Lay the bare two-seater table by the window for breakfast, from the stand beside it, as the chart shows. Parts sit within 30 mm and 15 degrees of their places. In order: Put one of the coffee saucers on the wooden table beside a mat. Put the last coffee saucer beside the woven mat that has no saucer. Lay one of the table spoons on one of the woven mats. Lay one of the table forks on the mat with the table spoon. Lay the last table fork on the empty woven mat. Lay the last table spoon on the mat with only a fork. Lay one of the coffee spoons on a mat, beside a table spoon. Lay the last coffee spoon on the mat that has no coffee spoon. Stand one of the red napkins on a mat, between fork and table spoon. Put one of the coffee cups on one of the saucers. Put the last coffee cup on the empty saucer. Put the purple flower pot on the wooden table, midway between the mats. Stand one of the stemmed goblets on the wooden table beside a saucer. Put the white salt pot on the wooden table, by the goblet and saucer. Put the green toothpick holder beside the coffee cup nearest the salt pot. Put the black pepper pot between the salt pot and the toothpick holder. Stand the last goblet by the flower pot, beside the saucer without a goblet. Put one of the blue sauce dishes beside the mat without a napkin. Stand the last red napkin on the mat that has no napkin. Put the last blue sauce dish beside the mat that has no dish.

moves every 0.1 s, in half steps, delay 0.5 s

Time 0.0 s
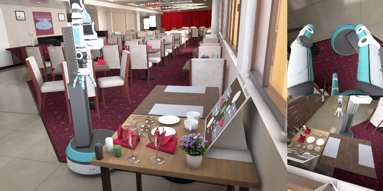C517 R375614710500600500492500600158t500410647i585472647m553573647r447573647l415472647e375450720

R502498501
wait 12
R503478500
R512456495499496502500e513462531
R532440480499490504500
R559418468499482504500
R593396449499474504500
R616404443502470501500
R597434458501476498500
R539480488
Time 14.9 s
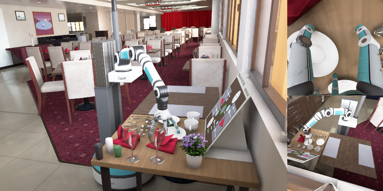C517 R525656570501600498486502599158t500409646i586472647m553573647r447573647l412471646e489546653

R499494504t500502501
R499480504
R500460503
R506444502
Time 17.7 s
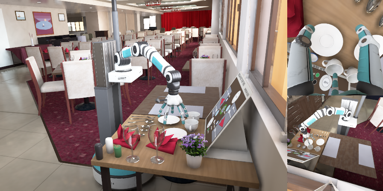C517 R541635574500600501563500577158t500410646i586472647m553573647r447573647l415472647e495539658

hold
hold
hold
hold
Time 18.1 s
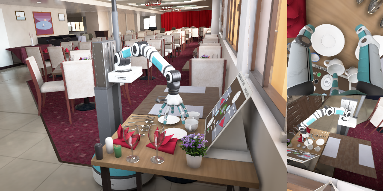C517 R541634568500600501563500577158t500410646i586472647m553573647r447573647l415472647e495539651

hold
R498502499
hold
hold
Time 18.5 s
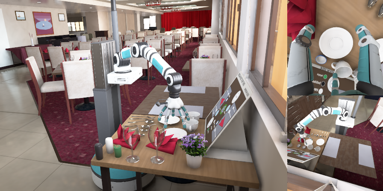C517 R541635563500600501563499577158t500410646i586472647m553573647r447573647l415472647e495538648

R497500503
R500516503
R502536504
R501556506498502499500
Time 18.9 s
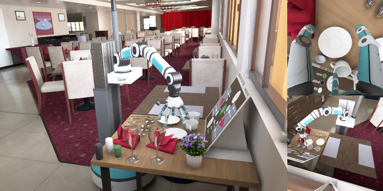C517 R541635563500600501563499577158t500410646i586472647m553573647r447573647l415472647e495539648

R501566506
R499566504
R500554503
R499540502
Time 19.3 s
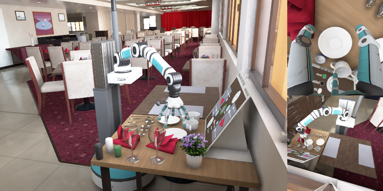C517 R541636563500600501563500577158t500410646i586472647m553573647r447573647l415472647e495540648

R499528502
R499514502
hold
hold
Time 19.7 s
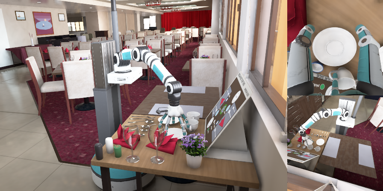C517 R541652564500600501564499577158t500410646i586472647m553573647r447573647l415472647e496549646

hold
hold
Rt500504500i497501500m498497500r502497500l503501500
Rt500506500i495502500m497496500r503496500l505501500
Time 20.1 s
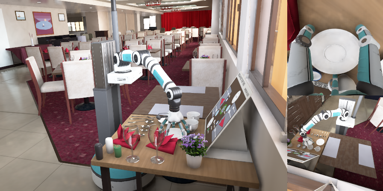C517 R541657564500600501564500577158t500410646i586472647m553573647r447573647l415472647e496553645

Rm497496500
Rt500504500i496501500m498497500r502497500l504501500
Rt500503500i496501500m498497500r502497500l504502500
Ri496501500m498497500r503496500l504502500
Rt500502500i496501500m498497500l504501500
Rt500503500i496501500m498497500r499501500l499500500
Rt500498500i501500500m498497500r499501500
Rt500501501i497501501r503496501l504501501
Rt500509502i487504502m492489502r510486502l516505502
Rt500518502i476508502m486481502r516478502l526508502
Rt500519502i473509502m484478502r517477502l528509502
Rr515477502
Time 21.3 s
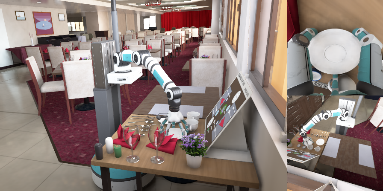C517 R541657564500600500564500577147t500418646i576475647m546564647r451567647l422475647e496552645

Ri474509502m485478502
hold
Rt500518502
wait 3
R500494503
hold
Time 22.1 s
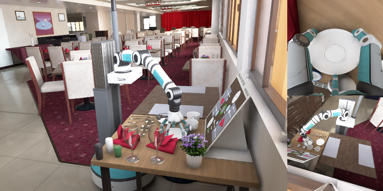C517 R541657564500600500564500577140t500421647i573476647m545562647r455564647l425476647e496552645

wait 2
R499476502
R497450503
R502422507
R507406516
R517400530i475510502m486478502r514476502
R525408546
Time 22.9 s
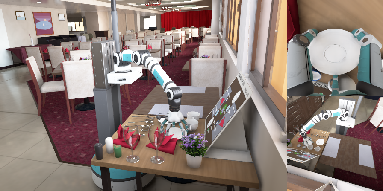C517 R541657564500600500564500577140t500421647i573476647m545562647r455564647l425476647e496552645

R538428564
R548450580500500500500
R554476588
R556496592
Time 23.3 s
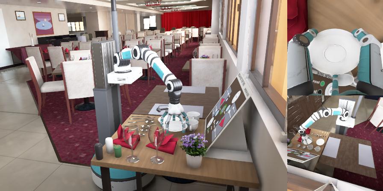C517 R542643565500600500564500577140t500421647i573476647m545562647r455564647l426476647e496541648

R556508592
R555510594
R555510594
R556510592
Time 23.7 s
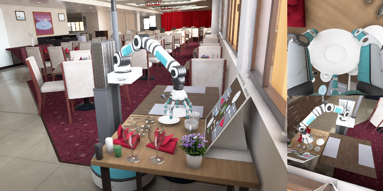C517 R552627580500600500564500577140t500421647i574476647m545562647r454564647l426476647e499522659

R556512592
R556512592
R556512592
R556512592
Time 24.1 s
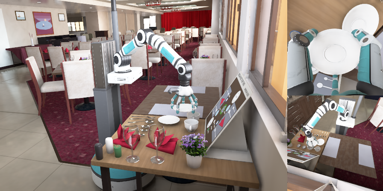C517 R563629598500600500564500577140t500421647i574476647m545562647r454564647l426476647e504517666

R556512592
R555512591
R555512591
R556512592
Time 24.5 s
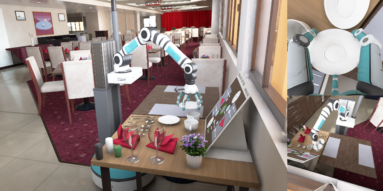C517 R577633620500600500564500577140t500421647i574476647m545562647r454564647l426476647e512515677

R556512592
R555512591
R556510590
R556510590
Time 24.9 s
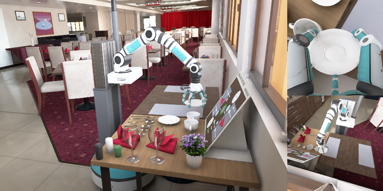C517 R588636638500600500564500577140t500421647i574476647m545562647r454564647l426476647e517515683

R555512591i475509502m487478502r514476502
R556514590
R556516590
R554518588
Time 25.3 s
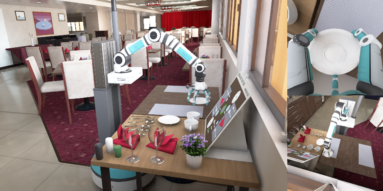C517 R602639660500600500564500577140t500420647i574476647m545562647r454564647l426476647e525520694

R549522582
R541528570
R529536550
R519540531
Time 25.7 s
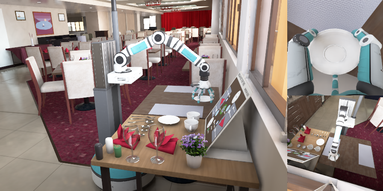C517 R614642678500600500564500577140t500420647i574476647m545562647r454563647l426476647e530525701

R508536512
R500528503
R497514500
hold
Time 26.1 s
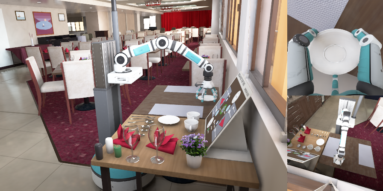C517 R625648696500600500564500577140t500420647i574476647m545562647r454563647l426476647e537535710

R498496499
hold
hold
hold
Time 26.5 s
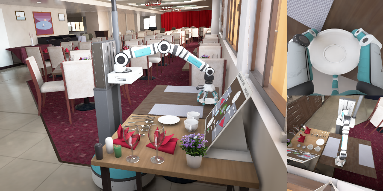C517 R628656700500600500564500577140t500420647i574476647m545562647r454563647l426476647e539543711

R497498497
R497498495
hold
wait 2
Rt500509501i487504502m494489502r507488502l514504502
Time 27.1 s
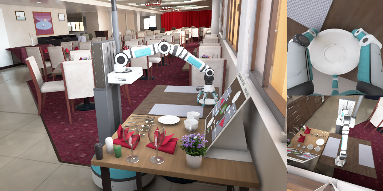C517 R628657700500600500564500577140t500420647i574476647m545562647r454563647l426476647e539543711

Rt500499500i500500501m500500501r500500501l500500501
Ri501500500m500501500r500501500l499500500
hold
Rt500500501m500499500r500499500l501500500
Ri500500501m501500500r499500500l500500501
Rt500496500i504499500m503503500r497503500l496499500
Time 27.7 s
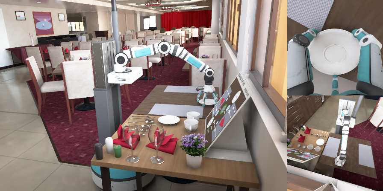C517 R628657699500600500564500577141t500420647i574476647m545562647r454564647l425476647e539543711

Rt500492499i509497500m506508500r494507500l492497500
R497498500m506508500r495507500l492497500
Rt500497500m503505500r498503500l496499500
Rm500501500
Ri499500500
Rl501500500
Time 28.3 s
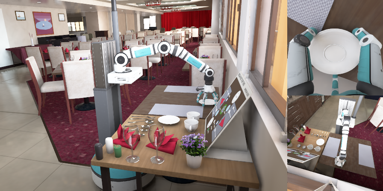C517 R628657699500600500564500577150t500416647i578474647m548566647r451568646l421474647e539543711

hold
hold
R495480496
R491462492
R478454479
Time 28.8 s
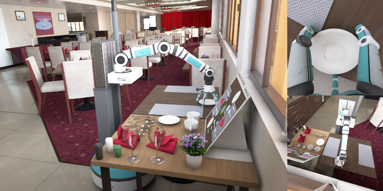C517 R627657699500600500564500577158t500411647i584472647m552572647r448572647l416473647e539543711

R459458464500498500500
R441462446500494500500
R429464435500492500500
R425468431500490500500
R423474430500488503500
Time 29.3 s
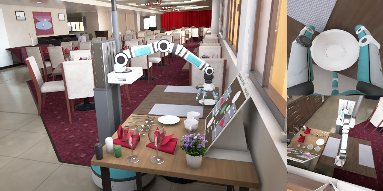C517 R626652698500600500564500577158t500411647i584472647m552572647r448572647l416473647e539540711

R422478428500488503500
R422478428500490500500
R423480430500490500500
R423482430499488502500
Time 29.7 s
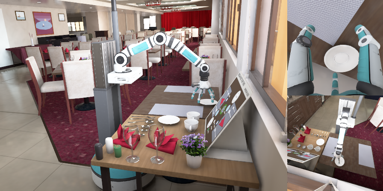C517 R612644685501600500560499580158t500411647i584472647m552572647r448572647l416473647e530522704

R422482428499488502500
R422482428499490502500
R422484428499490502500
R422484428500488500500
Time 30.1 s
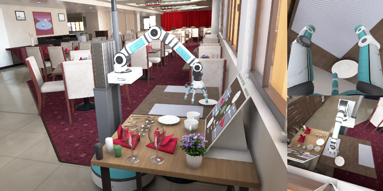C517 R595640669501600500553499585158t500411647i584472647m552572647r448572647l416473647e521512697

R422484428500488500500
R423486430499490502500
R423490430499490502500
R420492430500488500500
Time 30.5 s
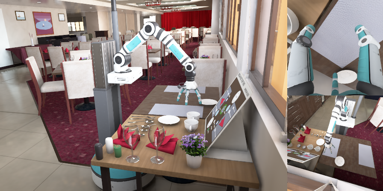C517 R580637656500600500546500589158t500411647i584472647m552572647r448572647l416473647e514506692

R420494430500488500500
R423498430499490502500
R428508433499492502500
R434516441499492502500
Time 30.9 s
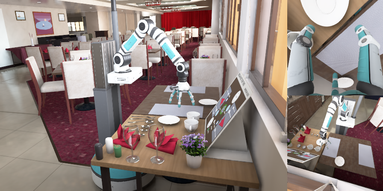C517 R564634640500600500538500592158t500411647i584472647m552572647r448572647l416473647e505502686

R453526459
R473530476
R488520490500500500500
hold
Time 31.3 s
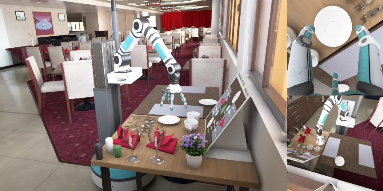C517 R547633625500600500530500595158t500411647i584472647m552572647r448572647l416473647e497500679

R497498503
hold
hold
hold
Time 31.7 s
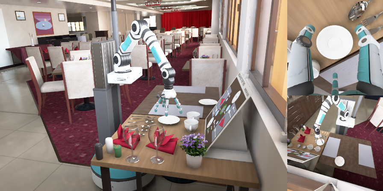C517 R538639617500600500527500596158t500411647i584472647m552572647r448572647l416473647e494503673

hold
hold
R500500503
hold
hold
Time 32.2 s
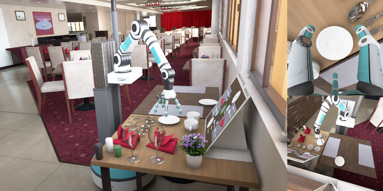C517 R538640617500600500527500596158t500411647i584472647m552572647r448572647l416473647e494503672

hold
R499512502
R499528502
R499544502
R498552499
R497550500
R499542502
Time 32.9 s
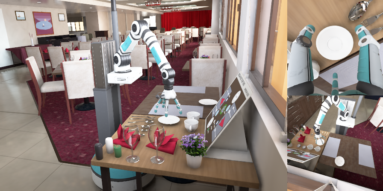C517 R538640617500600500527500596158t500411647i584472647m552572647r448572647l416473647e494503672

R499532502
R499524502
R499512502
hold
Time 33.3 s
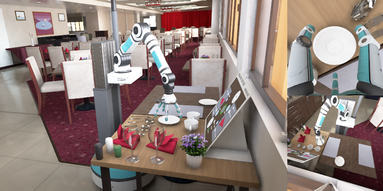C517 R538650617500600500527500596158t500411647i584472647m552572647r448572647l416473647e498510667

hold
hold
hold
Rt500503500i497501500m499497500r502497500l503501500
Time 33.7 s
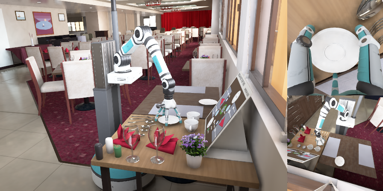C517 R538657617500600500527500596158t500411647i584472647m552572647r448572647l416473647e499514665

Rt500505500i496502500m498496500r503496500l504501500
Rm498496500r503496500l504501500
Rt500504500i497502500m498497500r503496500l504501500
Rt500503500i496501500m497497500r503496500l504501500
Rt500498500r503496500l504501500
Ri497501500m498497500r502496500l503501500
Ri497501500m498497500r499500500l499500500
Ri501500500r499501500
Rt500505501i496501501m498498501r503496501l504502501
Rt500512502i486505502m492489502r510487502l516505502
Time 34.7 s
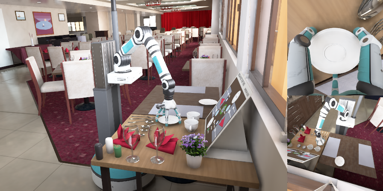C517 R538657617500600500527500596148t500417647i578475647m549566647r453566647l422474647e499514665

Rt500519503i476508503m486481503r516478502l526509503
Rt500519502i473509502m484478501r517476501l527509502
hold
Rl526508502
Rt500518503m486480502
Rr515477501
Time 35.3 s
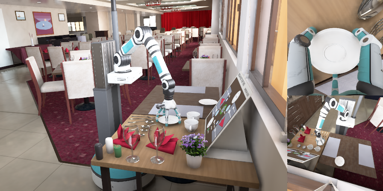C517 R538657617500600500527500596143t500417647i575475647m546563647r454563647l424475647e499514665

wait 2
R500480503
R502462510
R509458530
R520464555i475510502r514477502
R528470580
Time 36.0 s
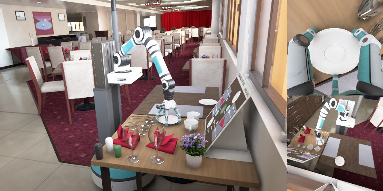C517 R538657617500600500527500596140t500418647i574475647m545561647r456562647l425476647e499514665

R531476595
R530484605
R529488606
R525492606
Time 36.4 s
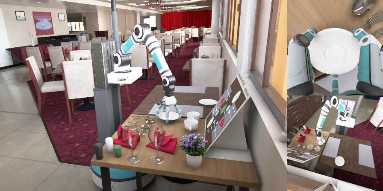C517 R541650623500600500527500596140t500418647i574475647m544561647r456562647l425476647e499508671

R521494607
R518494608
R515494608
R511496610
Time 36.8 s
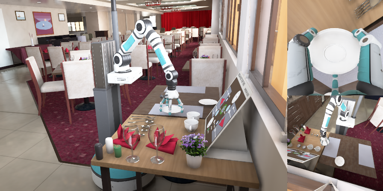C517 R548647645500600499527501596140t500418647i574476647m544562647r455562647l425476647e502501683

R507498609
R505498608
R502496608
R500496608m487479502r514476501
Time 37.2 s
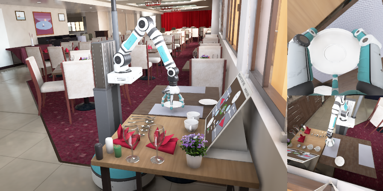C517 R552646665500600499528501596140t500418647i574476647m544562647r455562647l425476647e504498692

R494498609502500501500
R491498609
R490498608
R487498608
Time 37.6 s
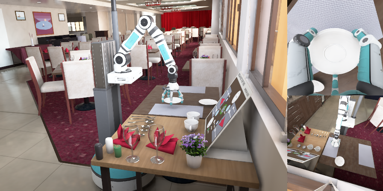C517 R554646689500600499528501596140t500418647i574476647m544562647r455562647l425476647e506495704

R484498608
R481496606
R476496605
R474498605
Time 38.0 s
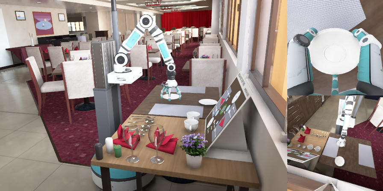C517 R553646713499600499528501596140t500418647i574476647m545561647r455562647l425475647e506493716

R471500605
R469500604
R468500603
R463504602
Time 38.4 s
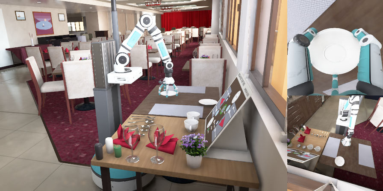C517 R549646737500600499528501596140t500418647i574476647m545561647r455562647l425475647e505492729

R460508599
R459512591
R463514581
R471524561
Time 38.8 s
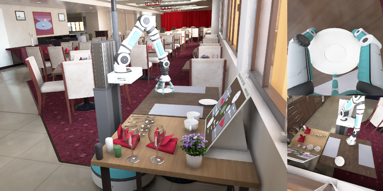C517 R543646760500600499528501596140t500418647i574476647m545561647r455562647l425475647e502492741

R480530540
R489532520
R496528505
R500514500
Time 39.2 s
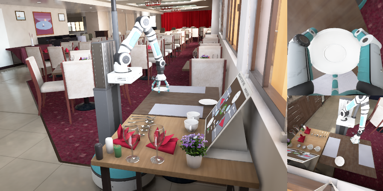C517 R535649781500600499528501596140t500418647i574476647m545561647r455562647l425475647e499494753

hold
hold
hold
hold
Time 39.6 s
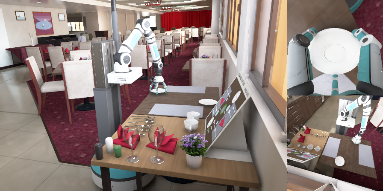C517 R531656788499600499528501596140t500418647i574476647m545561647r455562647l425475647e500499761

R498498499
R498498496
hold
R500498497
hold
R498498499
hold
